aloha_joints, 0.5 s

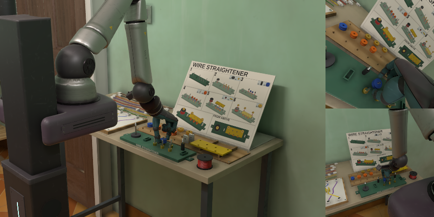R joints -13 53 -11 128 -7 -38 15, 447 23 33, 0 0 -100, 100 1 0, 18, tips 14 24 124, 15 71 126, 7 43 65, -10 42 59, -21 41 52. Torso joints 767. Base. Camera -634 -1068 632, 67 68 -30, 71 -70 0
[-0.219, 0.927, -0.195, 2.243, -0.115, -0.670, 0.257, 0.19, 0.014, 0.024, 0.124, 0.015, 0.071, 0.126, 0.007, 0.043, 0.065, -0.010, 0.042, 0.059, -0.021, 0.041, 0.052, 0.767, 0.000, 0.000, 0.000]

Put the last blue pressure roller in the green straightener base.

[-0.226, 0.877, -0.197, 2.256, -0.117, -0.633, 0.257, 0.20, 0.015, 0.023, 0.124, 0.015, 0.071, 0.126, 0.006, 0.043, 0.072, -0.010, 0.040, 0.064, -0.022, 0.040, 0.057, 0.767, 0.000, 0.000, 0.000]
